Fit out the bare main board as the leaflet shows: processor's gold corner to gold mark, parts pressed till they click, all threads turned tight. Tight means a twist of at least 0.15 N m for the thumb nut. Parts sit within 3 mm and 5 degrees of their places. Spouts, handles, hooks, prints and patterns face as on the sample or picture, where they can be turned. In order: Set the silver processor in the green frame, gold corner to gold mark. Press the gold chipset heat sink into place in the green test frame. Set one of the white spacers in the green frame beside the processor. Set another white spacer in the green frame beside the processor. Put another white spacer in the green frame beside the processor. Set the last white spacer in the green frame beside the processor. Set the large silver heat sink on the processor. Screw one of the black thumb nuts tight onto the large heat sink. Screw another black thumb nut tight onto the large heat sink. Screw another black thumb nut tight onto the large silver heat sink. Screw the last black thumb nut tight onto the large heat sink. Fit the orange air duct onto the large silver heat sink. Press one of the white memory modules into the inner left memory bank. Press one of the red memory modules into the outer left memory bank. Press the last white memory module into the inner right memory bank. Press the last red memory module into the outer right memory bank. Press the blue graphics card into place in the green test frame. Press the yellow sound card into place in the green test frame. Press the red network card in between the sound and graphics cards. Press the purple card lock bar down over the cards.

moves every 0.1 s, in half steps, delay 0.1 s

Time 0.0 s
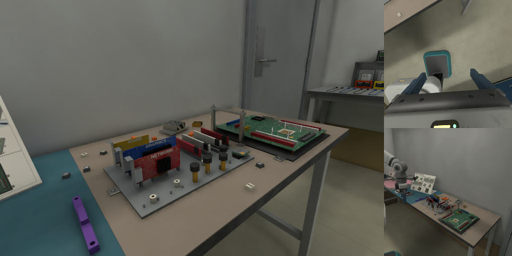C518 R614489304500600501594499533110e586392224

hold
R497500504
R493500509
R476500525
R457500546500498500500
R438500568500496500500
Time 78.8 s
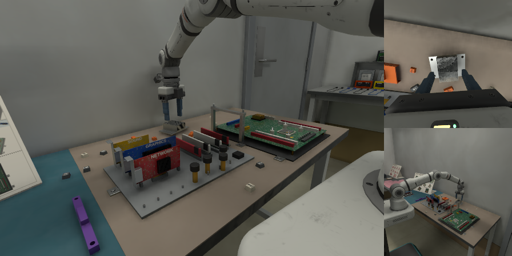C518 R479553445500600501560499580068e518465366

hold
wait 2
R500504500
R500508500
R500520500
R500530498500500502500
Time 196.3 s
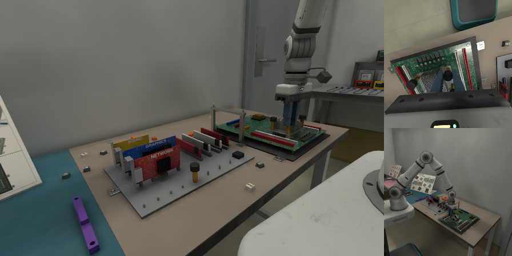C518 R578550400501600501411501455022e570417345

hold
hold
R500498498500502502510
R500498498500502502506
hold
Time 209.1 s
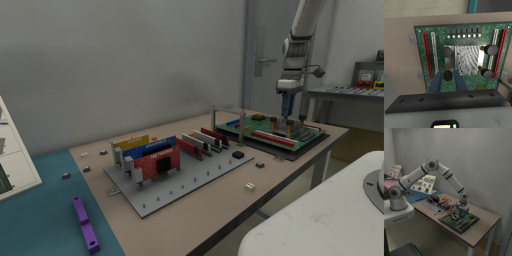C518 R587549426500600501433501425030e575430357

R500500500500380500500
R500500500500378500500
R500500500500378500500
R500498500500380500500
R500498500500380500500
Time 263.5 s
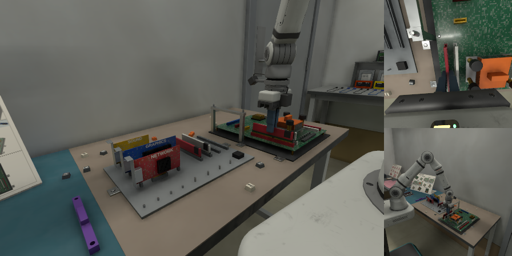C518 R562554397499600501577500564006e562418346

R500510500
R500510500
R500506500
hold
hold
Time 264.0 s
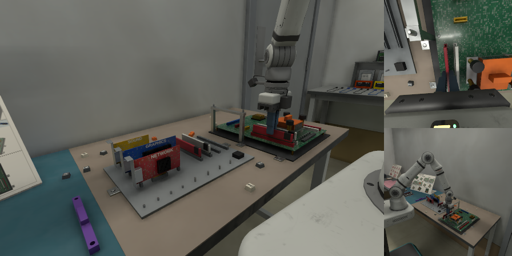C518 R562556397499600501577500564006e562419347

R500510500
R500514500
R500518500
R500524500
R500528500
R500534498
R500538498
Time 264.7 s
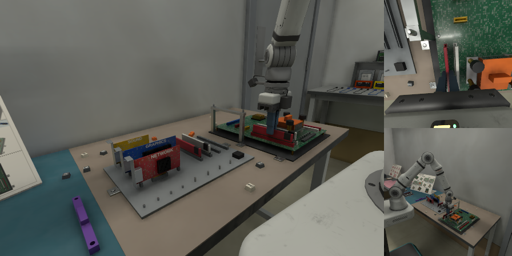C518 R562556397499600502577500563006e562419348

R500542500
R500546500
R500502502
R499504506
R499504506500500500500
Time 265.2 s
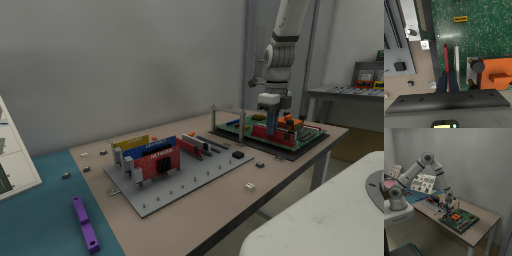C518 R562556397500600501577500563006e562419347

hold
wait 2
R499502506
R499500506
hold
R499498506
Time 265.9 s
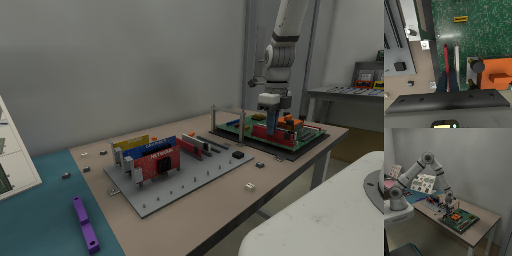C518 R562556397499600501577500563006e562419348

hold
hold
R500500500
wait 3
R500500500500500500510
R500500500500500500507
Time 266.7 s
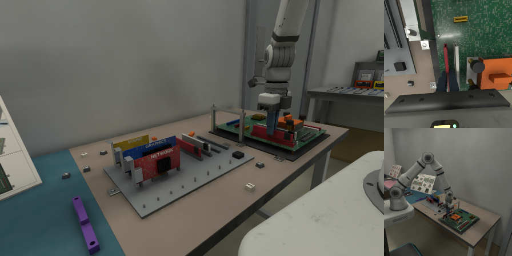C518 R562556397500600501577500563006e562419347

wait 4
R500500500
hold
hold
R500490502
R499478504
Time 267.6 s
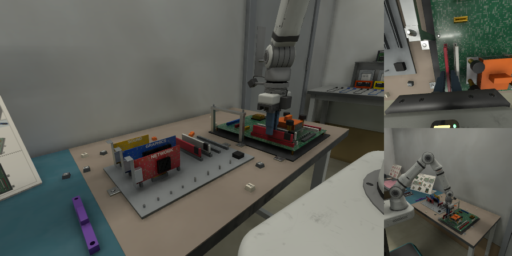C518 R562556397500600501577500563013e562419347

R497466504
R494464501
R476476499
R454490498500500500503
R424498495
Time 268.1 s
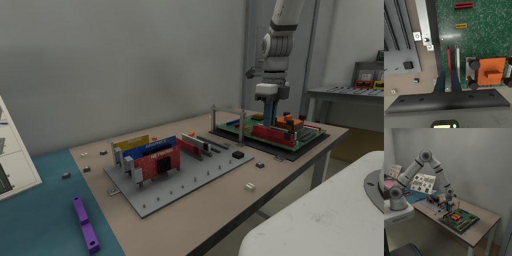C518 R558549397500600501577500563013e561415343

R402500494
R388500492
R382500494500500500500
R380500493
R380500491500500500500
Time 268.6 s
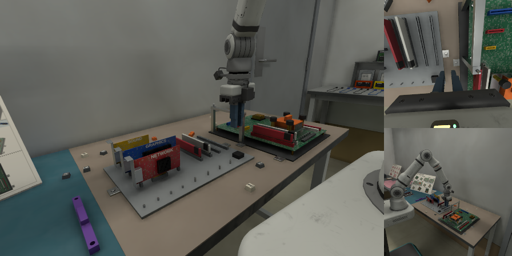C518 R534549396500600501577499563016e546415342

R386500492
R394502493
R416504494
R440508496
R468514498
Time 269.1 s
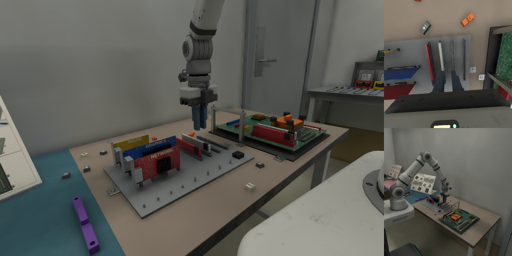C518 R505549394500600501577499563016e531419341

R488516500
R498510500500500500500
hold
R500500500
hold
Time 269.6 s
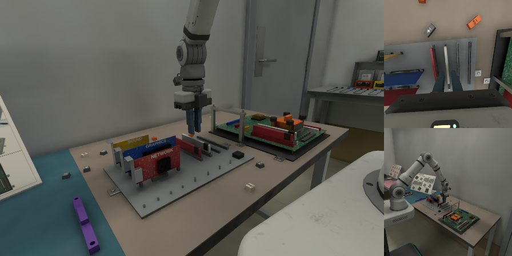C518 R500552393500600501577499563016e528421342

hold
hold
R502502498
R502506498
R501518496
R501528496
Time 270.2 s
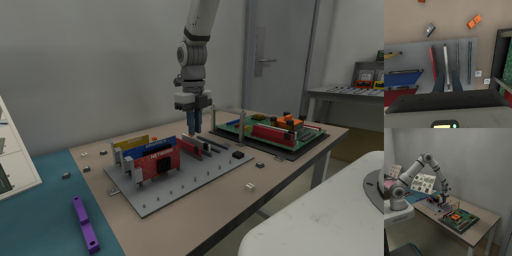C518 R500553393500600501577499563016e528422342

R500532498
R500532500
R500522500
R500512500
hold
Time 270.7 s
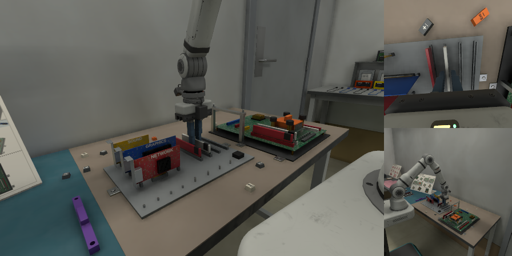C518 R500560393500600501577499563016e526426346

hold
R500500500500500502484
hold
hold
hold
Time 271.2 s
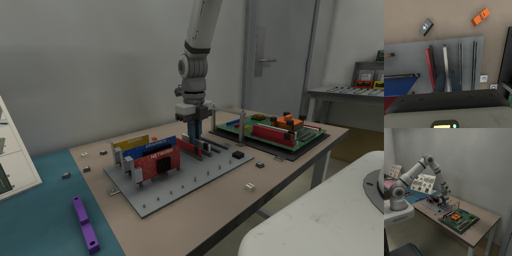C518 R500561393499600501577500564013e526426346

hold
hold
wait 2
R502490500
R502478500
R508452503
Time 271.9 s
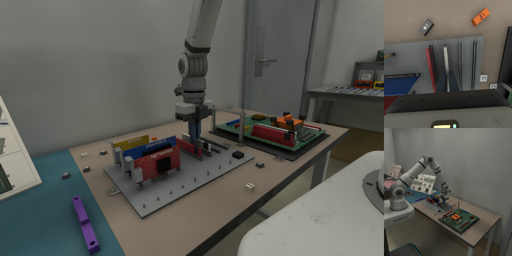C518 R500559393499600501577500563006e526426346

R517426506
R542404514
R570398522
R597406532
R612424540
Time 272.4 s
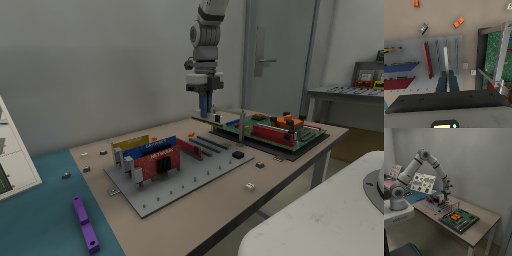C518 R512537397499600501577500564006e536414337

R619452543
R623478542
R623494542
R621498541
R621500541
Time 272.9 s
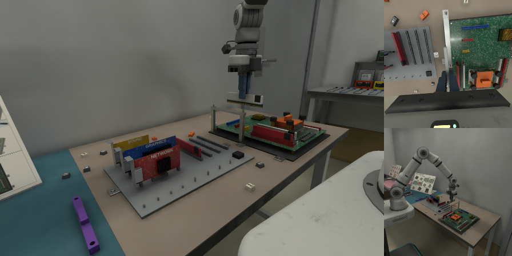C518 R544528408499600501577500563006e553410336

R621502541
R623502542
R621504541
R619516541
R616534540
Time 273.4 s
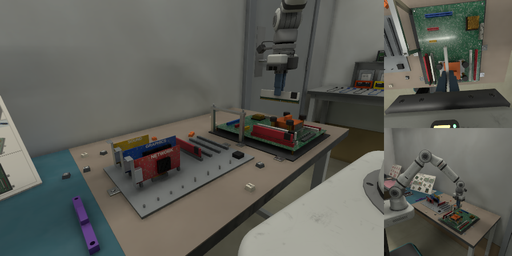C518 R574529418499600501577500563006e567415343

R600562534
R579582527
R546584517
R521574507
R506548503
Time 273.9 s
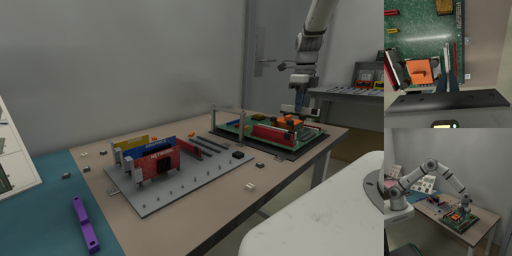C518 R598547426500600501577500563006e580429355

R500524500
R498508500
hold
R498500500
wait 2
R500502500
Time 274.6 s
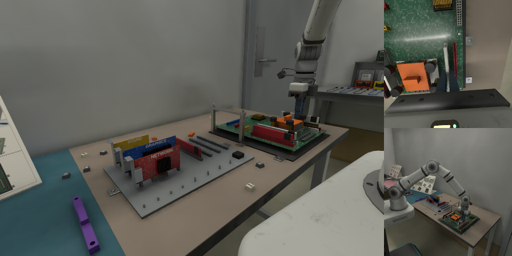C518 R599552426500600501577499563006e581433358

R500504500500502498500
R498506500
R498504500498500500500
R500504500
R502506500
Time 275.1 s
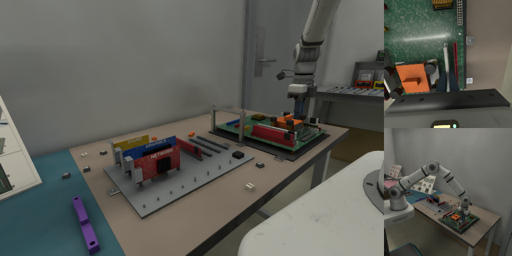C518 R598553426501600501578499563006e581434358

R500508500
R500508500
R500508500
R500508498
R500506498
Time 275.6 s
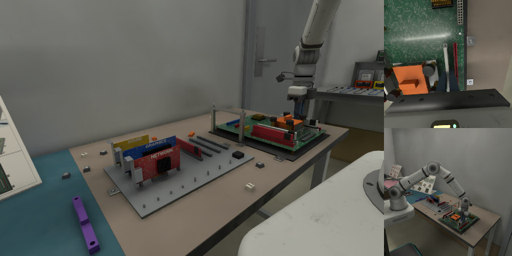C518 R599555426501600500578499563006e581435359

hold
hold
R500508500
R500512500
R500518500
R500522500
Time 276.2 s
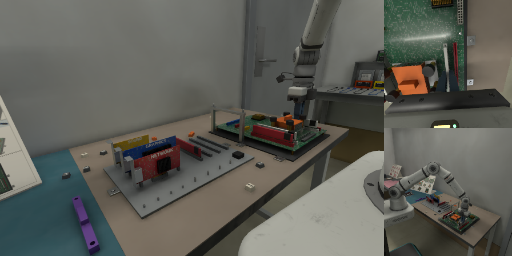C518 R599555426501600500578499563006e582435360

R500528500
R500532500
R500536498
R500542498
R500546498
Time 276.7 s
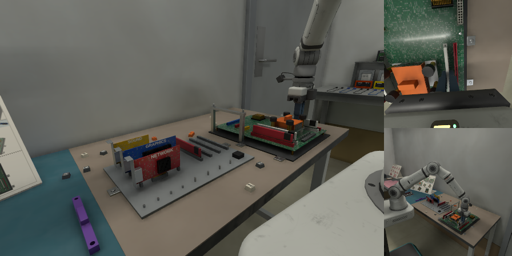C518 R599556426501600501578499563006e582436360

R501502504
hold
hold
R501502504500500498500
hold
